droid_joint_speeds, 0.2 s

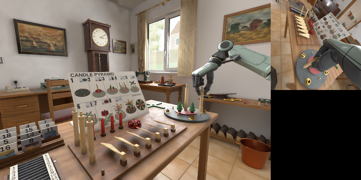R joints -5 -8 128 34 -100 -53, 399 147 150, 0 0 -100, 35 94 0, 2, tips 19 41 148, 21 70 150, 8 54 76, -14 51 68. Torso joints 696. Camera -105 724 273, 92 -35 -16, -35 -94 -1

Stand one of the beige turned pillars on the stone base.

[0.04, -0.02, -0.06, 0.04, 0.04, -0.06, 1.00, 0.000, 0.000, 0.000, 0.000, 0.000, 0.000, 0.000, 0.000, 0.000, 0.000, 0.000, 0.000, 0.000]
